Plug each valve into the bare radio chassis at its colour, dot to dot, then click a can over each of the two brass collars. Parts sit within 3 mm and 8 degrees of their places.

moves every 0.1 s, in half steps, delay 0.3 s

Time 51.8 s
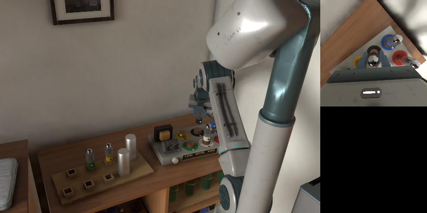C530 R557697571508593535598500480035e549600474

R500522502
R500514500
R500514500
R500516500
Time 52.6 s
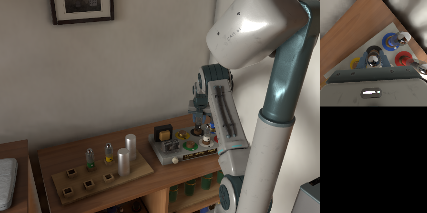C530 R557706572508593535598500480035e549604477

R498532500498502500500
R500520500
R500502498498500500500
R500498498
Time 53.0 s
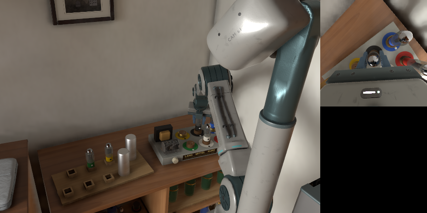C530 R557708571508593536598500480035e548605477

R500496498
hold
hold
hold
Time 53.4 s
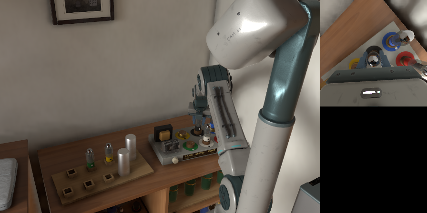C530 R557708572508593535598499479035e548605477

R498496498498500500519
hold
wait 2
R500494498
R500480496
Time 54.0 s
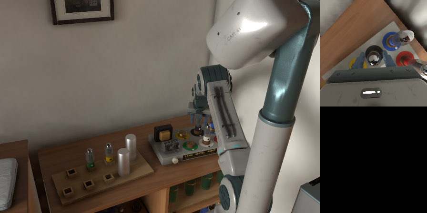C530 R557708571508593535598499479054e548605477

R498454492
R494428486
R482408476500496500500
R468402468500490500500
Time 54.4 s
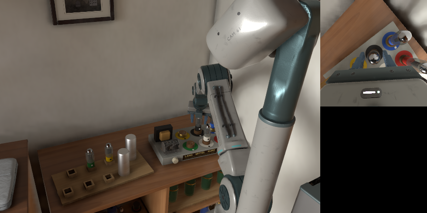C530 R557705571508594535598499479054e548604477

R449414457500482500500
R429436449500478500500
R411464443500476500503
R403486443500476500500
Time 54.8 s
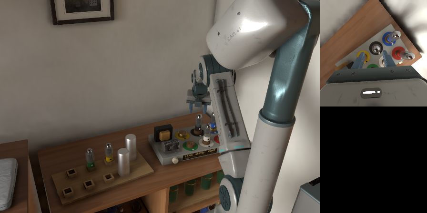C530 R553689566507593535598499482054e547592468

R399504443500476500500
R397512443500476500500
R397516443500476500500
R399516443500476500500
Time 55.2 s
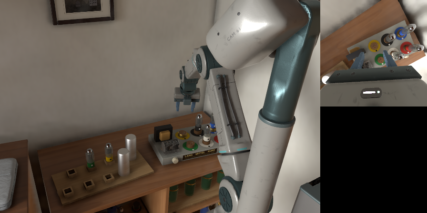C530 R533680553500593536600499501057e543581458

R399516443500476502500
R399516443500476502503
R399516443500474500500
R397516441498474500500
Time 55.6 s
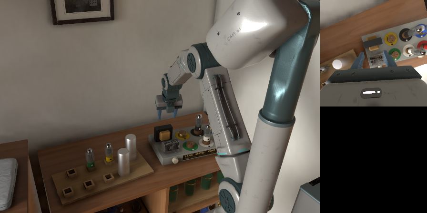C530 R511683541494593536598499519057e536578452

R397516443498476500500
R399518443500476500500
R399518443500476500500
R399518443500476502500
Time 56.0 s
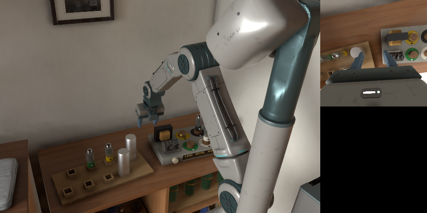C530 R490686529487593534593500537060e529578447

R401522447500478502500
R405530453500480500500
R422530465500484500500
R452526479
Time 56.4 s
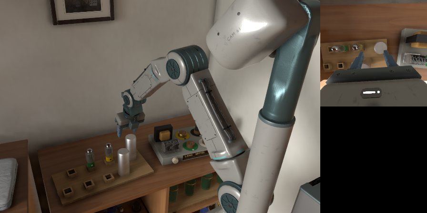C530 R468690517481593531585500552060e521580444

R478516492
R492508498
hold
hold
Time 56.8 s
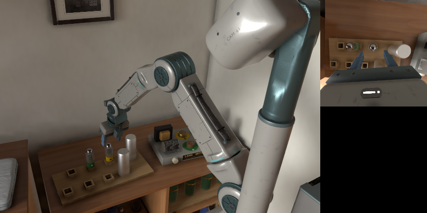C530 R454696510479593529580500560060e513584443

hold
R500500500500498500500
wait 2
R496524510
R490548518
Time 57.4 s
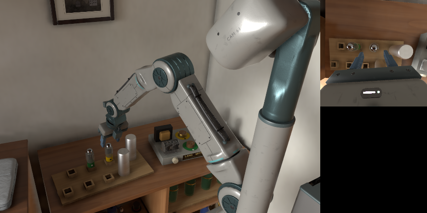C530 R454697510478593529580500560060e512585444

R486568522
R486570522500500500492
R488562520
R490546516
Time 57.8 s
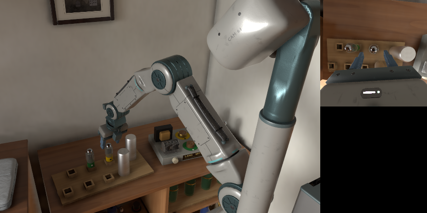C530 R453702512478593529580500560060e510589446

R496524508
hold
hold
R500498500500500500460
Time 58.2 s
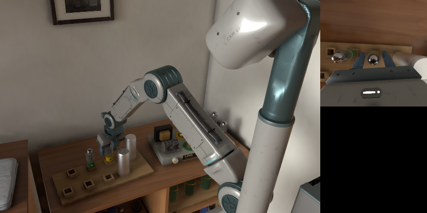C530 R450714516478593529580500560052e505599452

R498500500500500500460
R500500500500500500460
R500500498500500500490
R500498500500500500490
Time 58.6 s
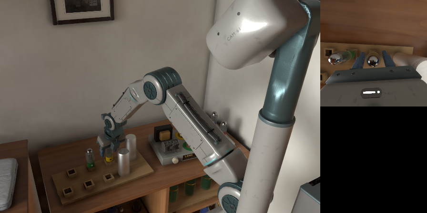C530 R450715517478593529580500560050e505600452

R500488500500500500490
R500470500
R502442500
R504416502500502500500
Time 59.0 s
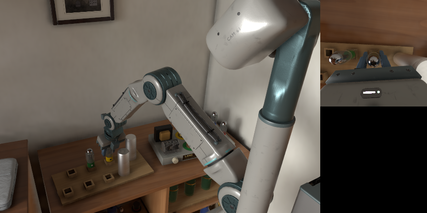C530 R450715517478593529580500560035e505600452

R510398506
R518392510500504500500
R532394518500504500500
R548404527500504500500
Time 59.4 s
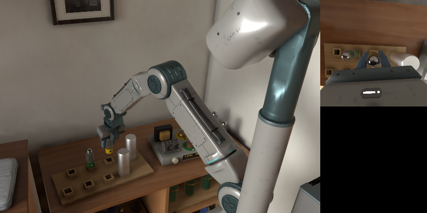C530 R450701517478593529580500560035e508593449

R569424539500504500500
R583448547500504500500
R595476553500504500500
R599494555500504500500
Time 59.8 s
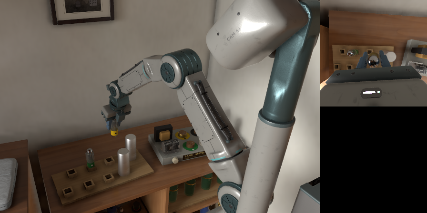C530 R458680521479593530582500558035e517582445

R601504555500506500500
R601506555
R599508555500504500500
R599508557500504500500
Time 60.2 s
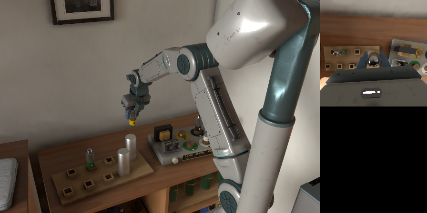C530 R478676532480593531584500555035e529578448

R601508557500506500500
R601510555
R601510553500504500500
R601514555500504500500
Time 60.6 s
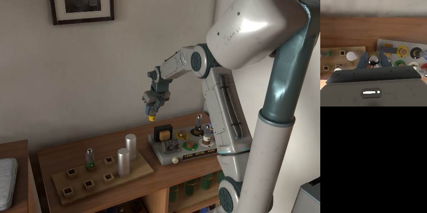C530 R500677544481593531585500552035e539579454

R597528553500506500500
R589542549
R569562539500504500500
R550572529502504500500
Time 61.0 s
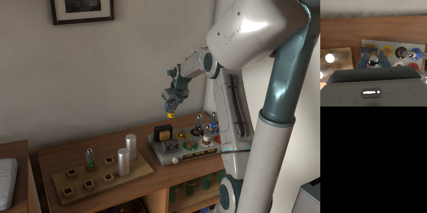C530 R521680556482593532587500549035e550583461

R526564514
R510542504
R502520500
hold
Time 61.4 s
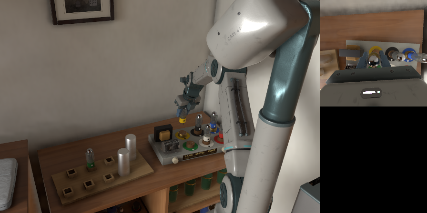C530 R534693564483593532588500547035e557592470

hold
hold
hold
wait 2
R500518500498500498500
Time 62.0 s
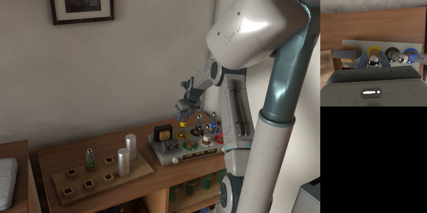C530 R535697564483593533588500547035e558595472

R500536502496500498500
R500538502
R500522500
R500514500
R500514500
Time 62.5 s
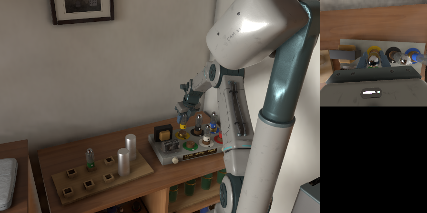C530 R535702564484594531588500547035e557597474

R500518500
R500518498
R500522498
R500530500
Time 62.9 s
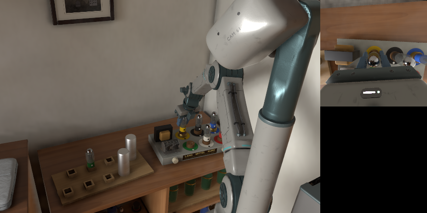C530 R535705564484594531588500547035e557600475

R500530498
R500532500
R500514500
R500504500
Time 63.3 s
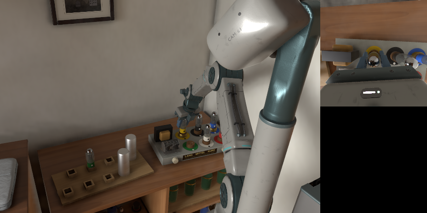C530 R535708564484593532588499547035e557601476

R500500500
R500496500
hold
hold
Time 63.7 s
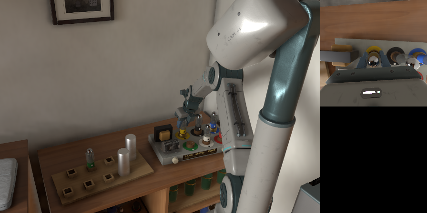C530 R535708564484593532588500547035e557601476

hold
R500496498500500500519
hold
R500498498
R500502500
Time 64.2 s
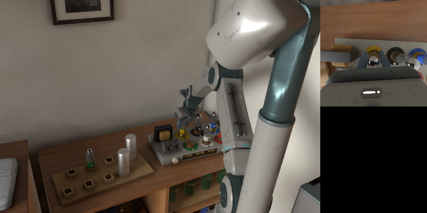C530 R535708564484594531588500547035e557601476

R500496500
R500482496
R502458492
R502432486
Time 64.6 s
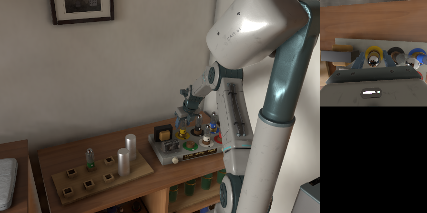C530 R535708564484594531588500547054e557601476

R496412478
R484404470500502500500
R465412459
R445426449498504500500
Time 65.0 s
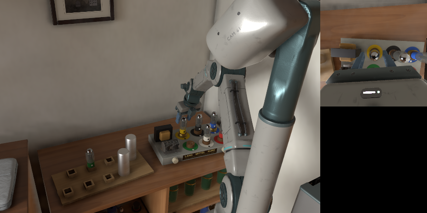C530 R535697562484593532588500547054e557596472

R429444443498506500500
R417462441
R411478441500504498503
R407492441500506500500
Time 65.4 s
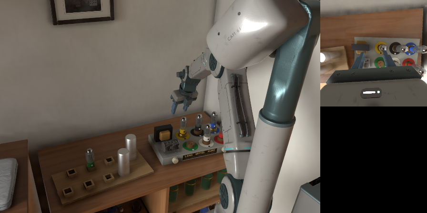C530 R527680553484594532590500544054e554583461

R405500441500506500500
R407508443500504500500
R407514443500504500500
R407518445500506500500
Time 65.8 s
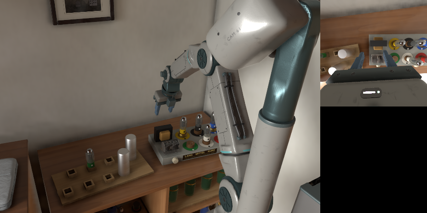C530 R508676540486594532591500541057e543576451

R405520445500506500503
R405524445500504500500
R405524445500504500500
R407524447500504500500
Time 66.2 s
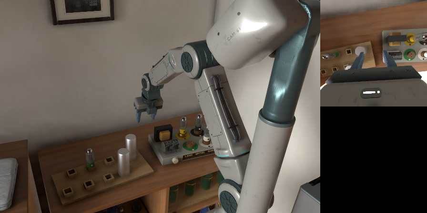C530 R488679528487594533593500537058e531575445

R405526447500504500500
R407528447500506500500
R407528449500506500500
R405528449500504500500
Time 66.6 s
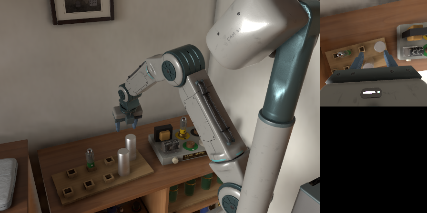C530 R468684517488594533594500535060e518578439

R409532451500504500500
R413534455500504500500
R430532465
R456526481500502502500
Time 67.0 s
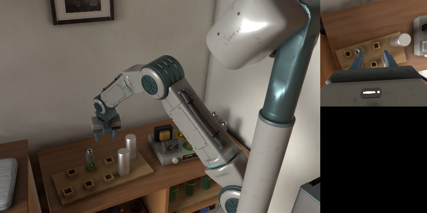C530 R448690506489594533595500531060e504584433

R480516494
R492506498
hold
hold
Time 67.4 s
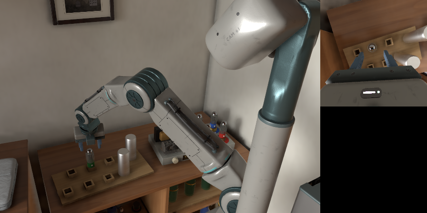C530 R435696500490594534596500529060e494592429

hold
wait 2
R498524510
R496550520
R494570526
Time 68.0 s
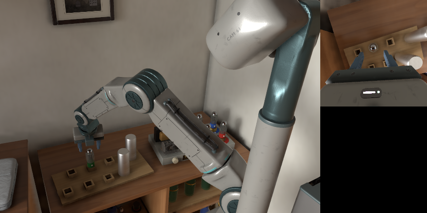C530 R434697499490594534596500529060e494593429

R492572526500500500492
R494562522
R496546518
R498524510
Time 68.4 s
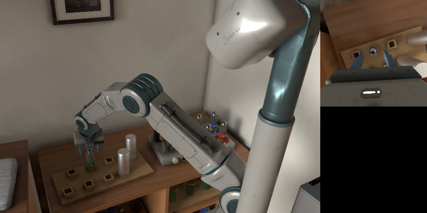C530 R434703502490594534596500529060e491599433

hold
hold
R500498500502500500460
R500498500502500500460
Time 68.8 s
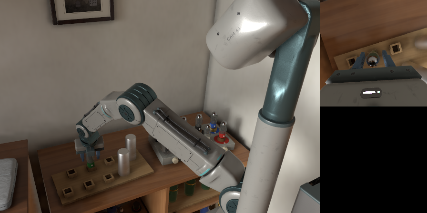C530 R433715506490594534596500529052e488607437

R500500498500500500490
R500500500500500500490
R500498500500500500490
R500486500
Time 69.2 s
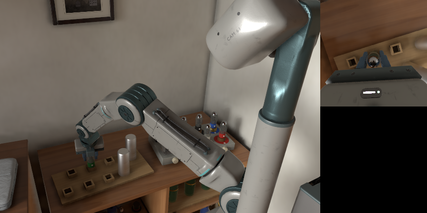C530 R432716507490593535596500529035e487607437

R500468500
R504438502
R512414504
R530402508
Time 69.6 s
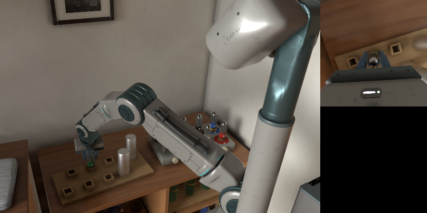C530 R432714507490593534596500529035e488607436

R548404515500502500500
R568416523500504500500
R584430527498504498500
R596446531498504498500
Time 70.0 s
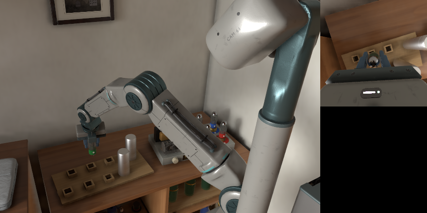C530 R436696508489593535596500529035e493597434

R600458531500504500500
R604468533500504500500
R606476534500504500500
R607484536500504500500
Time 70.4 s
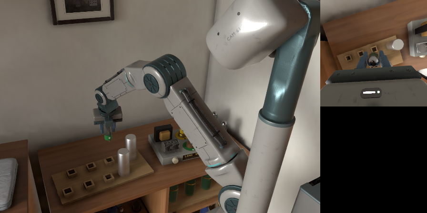C530 R454682514491594534597500526035e506584435

R609488536500504500500
R609490536500504500500
R607494536500504500500
R607498536500504498500
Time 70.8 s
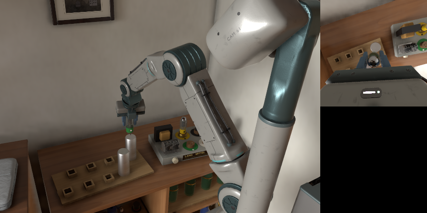C530 R477678521491593535597500523035e518576437

R609502536500504498500
R609504536500504500500
R610508534500504500500
R608514534500504500500
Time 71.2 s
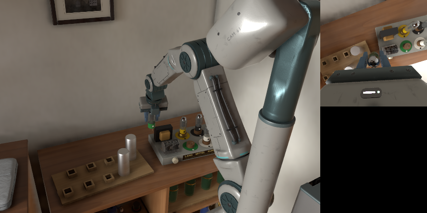C530 R500677528493593535598500521035e530573440

R606520534500504500500
R604532533500504500500
R598544531500504500500
R580560525500504500500
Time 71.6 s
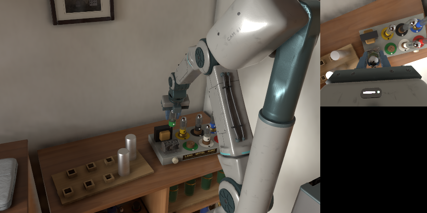C530 R523679536494593535598500518035e541572445

R558570519
R532560510500502500500
R512540504
R502518500
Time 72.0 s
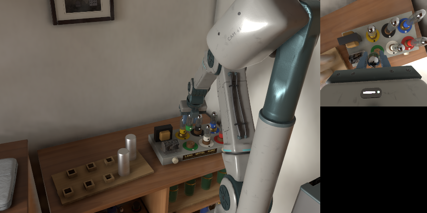C530 R542690542495594535599500515035e550576454

R500506498
hold
hold
hold
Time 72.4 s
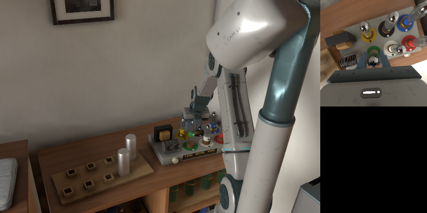C530 R544697543495593535599500515035e552581459

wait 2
R498520502
R496538504500502498500
R498538504
R498522500
R500514498
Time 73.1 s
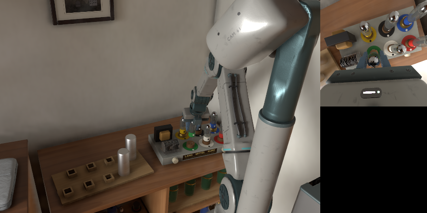C530 R544699543495593535599500515035e552582460

R500514500
R500516500
R500518500
R500522500
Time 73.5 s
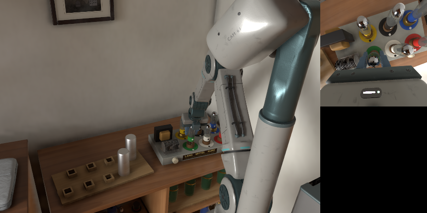C530 R544704543496593535599499514035e551585463

R500528500
R500528500
R500530500
R500514500
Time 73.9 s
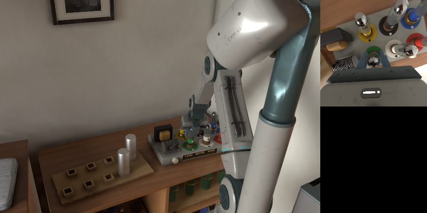C530 R544707543496593535599499514035e551587465

R500504500
R500498500
R500496500
hold
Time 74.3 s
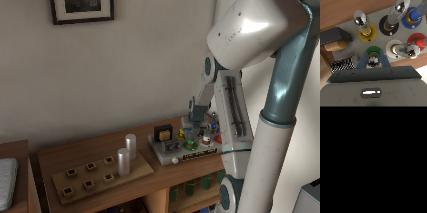C530 R544709543496593536599499514035e551587465

hold
hold
R500496500500500500519
hold
R500498498
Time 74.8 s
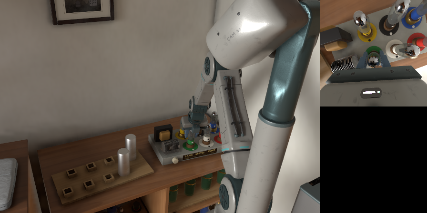C530 R544709543496593535599499514035e551587465

hold
R500494498
R500480496
R500458492
